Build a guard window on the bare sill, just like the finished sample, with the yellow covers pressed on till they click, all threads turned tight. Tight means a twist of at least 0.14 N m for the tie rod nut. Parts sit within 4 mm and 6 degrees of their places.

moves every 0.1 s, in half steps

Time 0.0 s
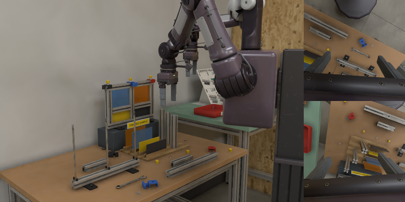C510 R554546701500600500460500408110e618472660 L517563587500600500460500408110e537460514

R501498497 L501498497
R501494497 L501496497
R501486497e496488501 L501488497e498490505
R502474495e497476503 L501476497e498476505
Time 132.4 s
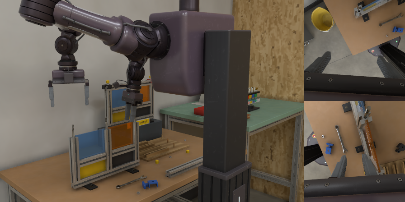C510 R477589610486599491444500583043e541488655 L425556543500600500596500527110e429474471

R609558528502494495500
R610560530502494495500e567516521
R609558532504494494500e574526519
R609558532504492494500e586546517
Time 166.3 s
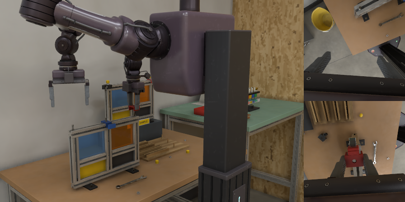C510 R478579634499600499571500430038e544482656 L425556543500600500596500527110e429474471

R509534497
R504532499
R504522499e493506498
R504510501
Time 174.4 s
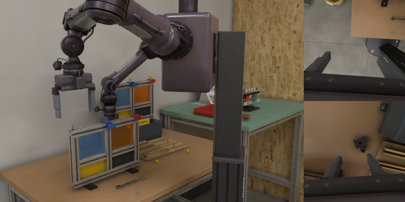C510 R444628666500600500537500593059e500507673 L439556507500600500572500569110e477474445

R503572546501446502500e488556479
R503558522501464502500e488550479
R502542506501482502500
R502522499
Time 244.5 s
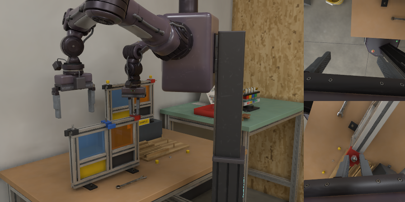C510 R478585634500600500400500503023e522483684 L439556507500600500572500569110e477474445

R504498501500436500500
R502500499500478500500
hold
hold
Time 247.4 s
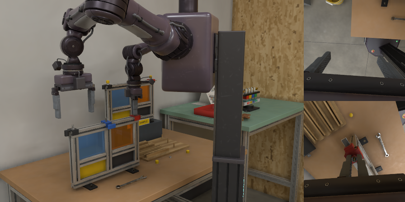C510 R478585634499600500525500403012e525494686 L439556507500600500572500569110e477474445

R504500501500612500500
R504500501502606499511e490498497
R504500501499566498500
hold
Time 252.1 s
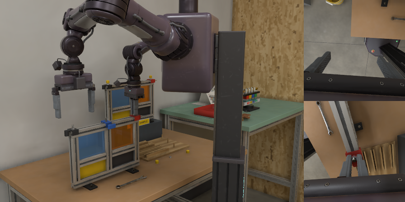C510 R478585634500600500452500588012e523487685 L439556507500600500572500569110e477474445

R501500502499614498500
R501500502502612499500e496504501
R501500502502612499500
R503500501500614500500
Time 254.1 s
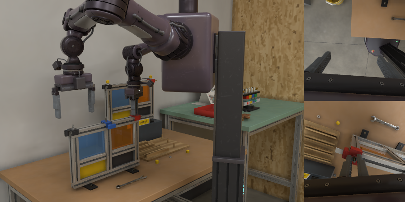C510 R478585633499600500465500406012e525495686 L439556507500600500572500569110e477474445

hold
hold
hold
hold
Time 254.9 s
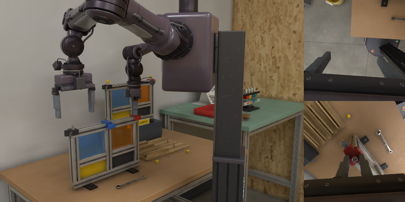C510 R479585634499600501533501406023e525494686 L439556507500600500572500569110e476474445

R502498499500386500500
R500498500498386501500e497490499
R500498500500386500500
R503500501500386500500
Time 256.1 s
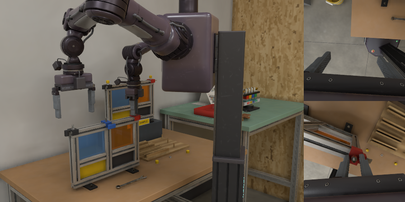C510 R478585634500600500518500598023e523489685 L439556507500600500572500569110e477474445

R502500499500388500500
R502498499500388500500
R504498499498386501500
R502498499498386501500e497488497
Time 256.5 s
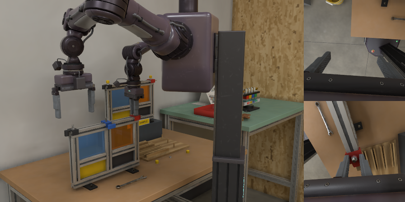C510 R478585634500600500436500577023e522488685 L439556507500600500572500569110e477474445

R502500499500388500500
R502498499500388500500
R504498499498388501500e497490497
R504500501498394501477
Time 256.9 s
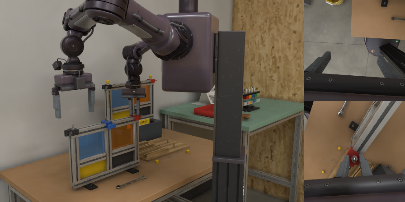C510 R478585633500600501401500512023e522485684 L439556507500600500572500569110e477474445

R503500501500434500500
R502500499500478500500
R502498499
hold
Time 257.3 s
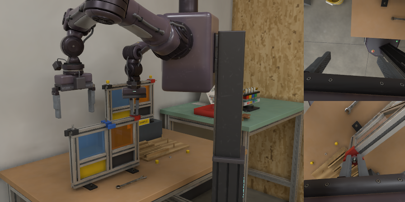C510 R478585633500600501401500483012e521485684 L439556507500600500572500569110e477474445

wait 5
R504498501
hold
hold
R504498501500548500500
R504498501500596500500e500504500
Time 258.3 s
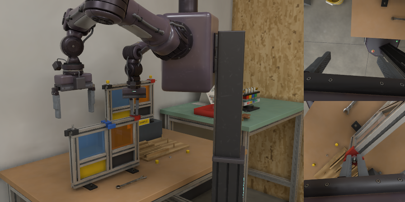C510 R478585633500600500400500498012e522485684 L439556507500600500572500569110e477474445

R504498501500612500500
R504498501502614499500
R504498501502614499500
R504498501500614500500e497506499
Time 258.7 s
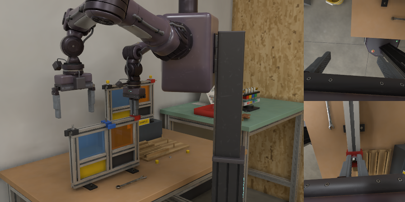C510 R478585633500600501433500575012e522487685 L439556507500600500572500569110e477474445

R504498501500614500500
R503498503500614500500
R505498502499614498500
R505498502501614497500e496504499
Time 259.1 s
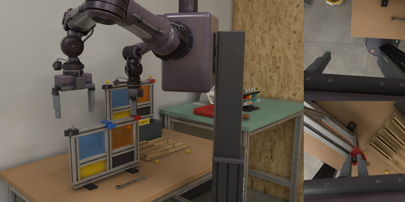C510 R478585634500600500514500599012e524490685 L439556507500600500572500569110e477474445

R505498502502614499500
R505498502502614499500
R505498502502614499500e498504501
R505498502501614497500
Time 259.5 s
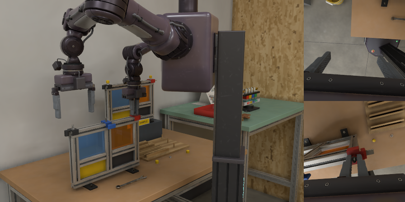C510 R478585634499600500585501552012e524491686 L439556507500600500572500569110e477474445

R505498502499614498500
R505498502500614500500e503504501
R505498502502614499500
R505498502501614497500
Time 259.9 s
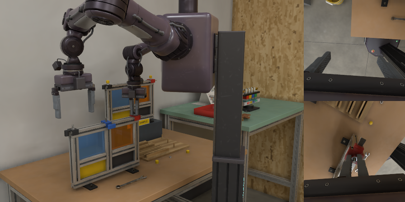C510 R478586634499600500595501468012e525492686 L439556507500600500572500569110e477475445

R507498502499614498500e500504500
R507498502499614498500
R507498502501614497500
R507498502501614497500
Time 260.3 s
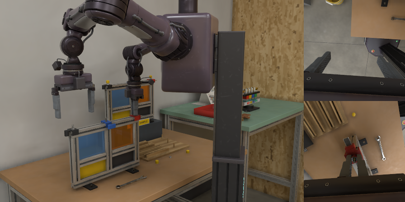C510 R478586634499600500537500407012e525494686 L439556507500600500572500569110e477475445

R507498502501614497500e493502498
R507498502500606500511
R507498502500566500500
hold
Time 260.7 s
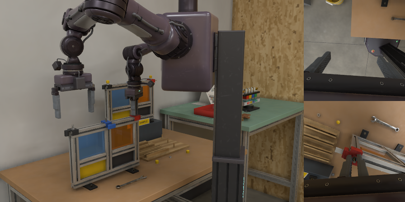C510 R478586633499600500467500406012e525495686 L439556507500600500572500569110e477474445

R507498502501504497500
hold
hold
hold
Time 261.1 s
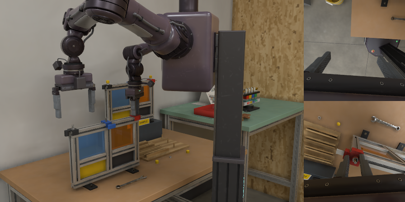C510 R479585634500600501465501406023e525495686 L439556507500600500572500569110e476474445

hold
hold
hold
R501500497
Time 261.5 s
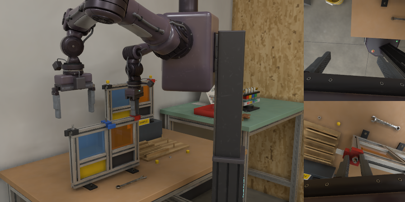C510 R479586634500600501465501406023e525495686 L439556507500600500572500569110e476474445

hold
R500500500
hold
hold
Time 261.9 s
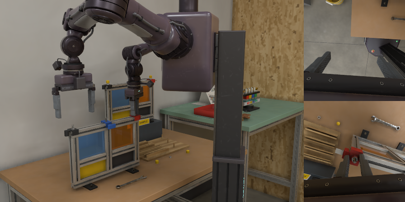C510 R478586634500600501465501406023e524495686 L439556507500600500572500569110e476474445

R503498501498452501500
R503498501498402501500e499492498
R503498501500388500500
R502498499500388500500
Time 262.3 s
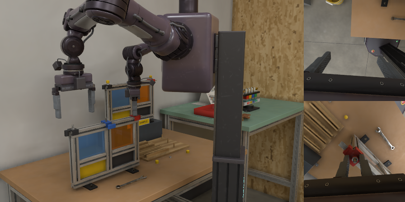C510 R479586634500600500522500402023e525494686 L439556507500600500572500569110e477475445

R502498499500386500500e496494499
R502500499500386500500
R500500500498388501500e495490498
R503500501498388501500
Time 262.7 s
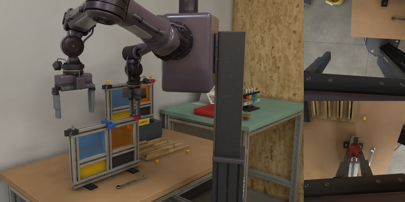C510 R478586634500600500589500454023e524492686 L439556507500600500572500569110e477474445

R503498501501386502500
R502498499501386502500e496490499
R502498499500388500500
R500498500500388500500
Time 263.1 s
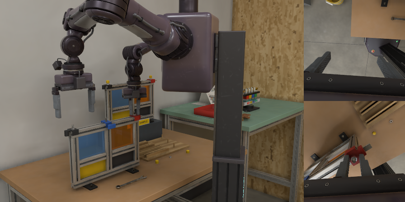C510 R478585634500600500592500539023e523491686 L439556507500600500572500569110e477474445

R502500499500386500500e496492499
R502500499498386501500
R502498499498388501500
R502498499500388500500e493488498
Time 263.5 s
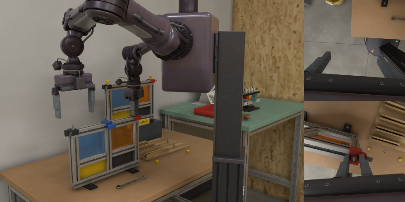C510 R478586634500600500530500595023e523490685 L439556507500600500572500569110e477474445

R502500499500386500500
R501500497500386500500
R502498499498388501500e494488496
R502498499498386501500
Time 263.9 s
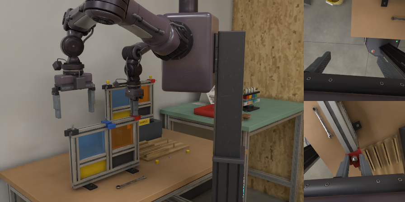C510 R478586634501600501446500584023e522487685 L439556507500600500572500569110e477474445

R504498499498386501500
R504500501500386500500
R504500501500386500500e492488494
R502498499498396501477
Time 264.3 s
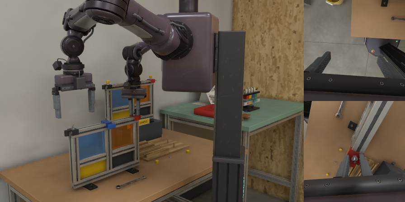C510 R479586634500600501401500512023e521485684 L439556507500600500572500569110e477474445

R502498499498436501500
R504500501500478500500
hold
hold
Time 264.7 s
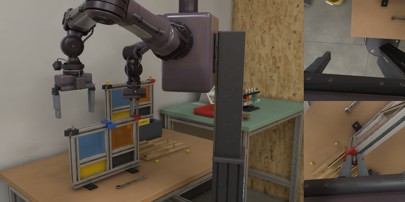C510 R478586633500600500401500483012e521485684 L439556507500600500572500569110e477474445

hold
hold
hold
R503498501500550500500
R503498501500600500500e497506499
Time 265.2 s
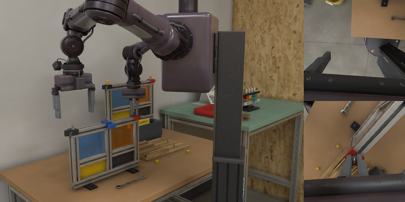C510 R478586633500600500400500510012e522485684 L439556507500600500572500569110e477474445

R503498501502614499500
R503498501502614499500
R503498501502616499500
R503498501502616499500e498504501
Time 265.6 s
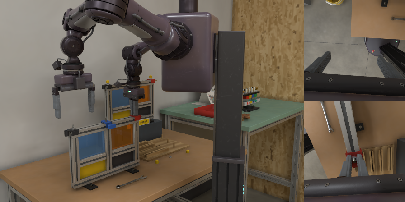C510 R478586633501600500445500583012e522488685 L439556507500600500572500569110e477474445

R503498501502616499500
R503498501502616499500
R503498501503616501500e498504501
R503498501503616501500
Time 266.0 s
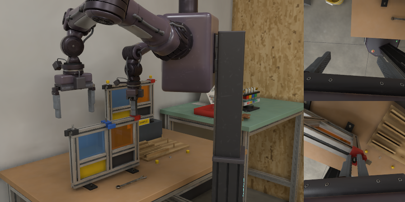C510 R478586634500600500530500595012e523489685 L439556507500600500572500569110e477474445

R503500501502616499500
R503500501500614500500
R504500501500614500500e500502500
R504500501502616499500
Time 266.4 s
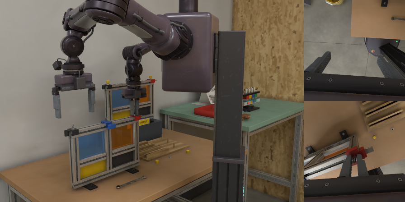C510 R478586634500600500593500537012e524491686 L439556507500600500572500569110e477474445

R504500501502616499500
R504500501500616500500
R504500501499616498500e497506499
R504500501499616498500
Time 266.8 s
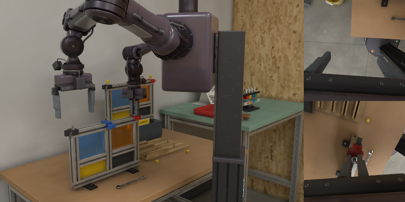C510 R478586634500600500587500451012e524493686 L439556507500600500572500569110e477474445

R504500501500616500500
R504498501500608500500e500504500
R504498501499566498500
R504498501499524498500
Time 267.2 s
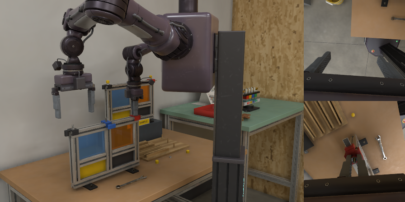C510 R478586634500600500542500409012e525494686 L439556507500600500572500569110e477474445

hold
hold
R503498501500502500515
hold
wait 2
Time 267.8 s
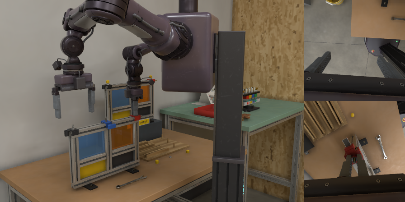C510 R478586634500600500541500409018e525494686 L439556507500600500572500569110e477474445

hold
hold
R502496499
R502482499
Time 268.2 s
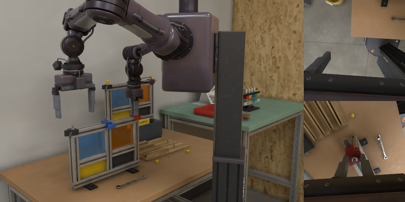C510 R479586634500600500541500409027e525494686 L439556507500600500572500569110e477474445

R502464499e501478497
R502456499e504466499
R504460499e501466496
R504476499
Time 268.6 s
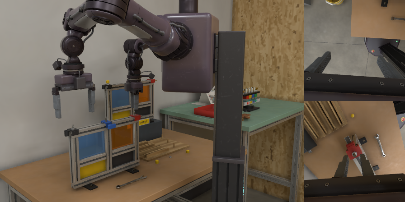C510 R479577634499600500541500409027e526487686 L439556507500600500572500569110e477474445

hold
hold
hold
B500502497
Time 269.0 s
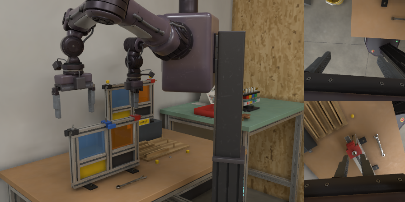C510 R479576634500600500541500409027e526487686 L439556507500600500572500569110e477474445

B500507487
B499514472
B499522457
R501498496 B500528446
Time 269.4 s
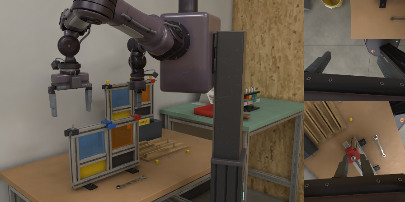C510 R484577634500600500533500406027e535487681 L434556511500600499577500563110e467474446

B500532438
B500535432
B500536429
B500535431
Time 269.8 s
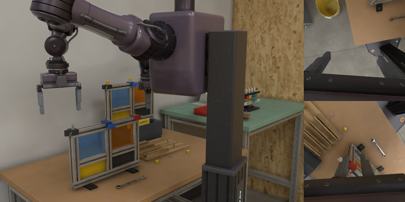C510 R496576630500600500513500401027e556487667 L422556520500600500589500546110e441474450

B500533435
B500529443
B500523453
B499517466
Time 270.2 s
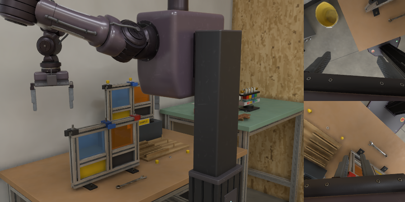C510 R506576625500600500495500400027e572487651 L414556530500600500596500530110e420474458

B499510480
hold
hold
hold
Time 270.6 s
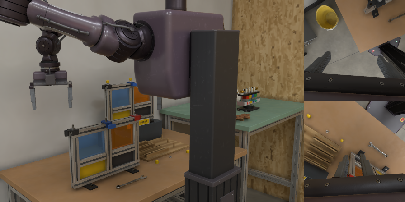C510 R508576624500600500492500400027e575487647 L413556532500600500597500526110e416474460

hold
hold
hold
R505516509500482500505
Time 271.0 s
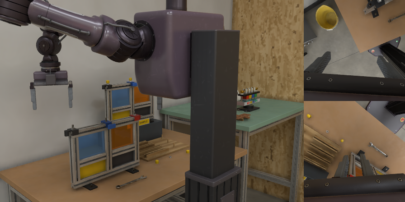C510 R509576625500600500492500400027e575487647 L413556532500600500596500526110e416474460

R512536523500462500500
R517556536500444500500
R520568546501430502500
R522574550501422502500e508516499
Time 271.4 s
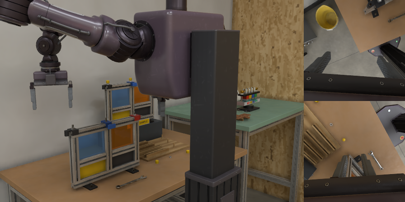C510 R511588632500600500532500405032e578492647 L413556532500600500596500526110e416474460

R522574550501420502500e506520500
R522574550501420502500e504534501
R522576550500420500500e504540499 Le499498504
R522576550501420502500
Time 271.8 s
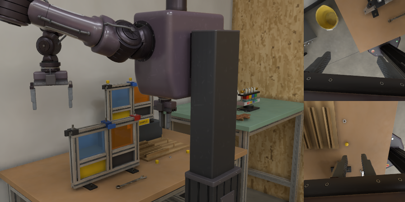C510 R516605644500600499581499441032e579498647 L413556532500600500596500526110e416474460

R522576550501420502500e490530501
R520574550503420501500e486530503
R520574550503420501500e480532503
R521574548501420502500e473536503
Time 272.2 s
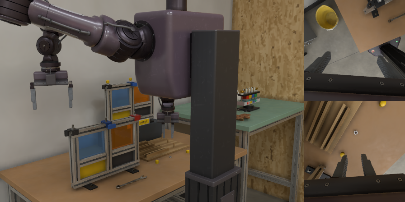C510 R520623655501600500600499498032e576505648 L413556532500600500596500526110e416474460

R518574545501420502500e471538502
R514570535501428502500e470540500
R509562520501442502500
R505550509503462501500
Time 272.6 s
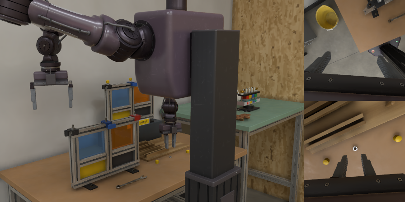C510 R523639663500600499587500550032e570513648 L413556532500600500596500526110e416474460

R503536501502480499500
R501518497500492500500
hold
R502498499
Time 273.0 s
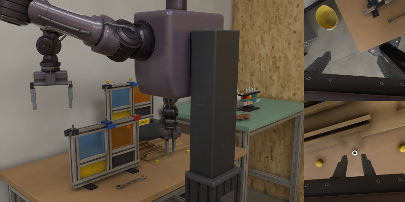C510 R523644664500600500581500558032e567516647 L413556532500600500596500526110e416474460

hold
hold
hold
R500514500
R499530503
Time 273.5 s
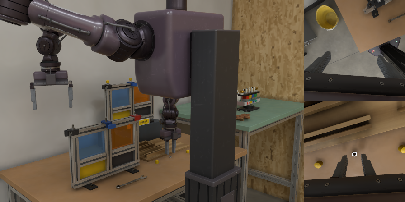C510 R523647664500600500582500558032e566516647 L413556532500600500596500526110e416474460

R500530500
R500522500
R500512500
hold
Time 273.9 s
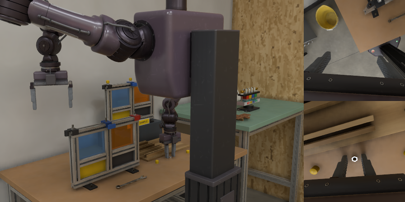C510 R523651664500600500582500558032e563520646 L413556532500600500596500526110e416474460

hold
R503498497500500500468
hold
R502500499
hold
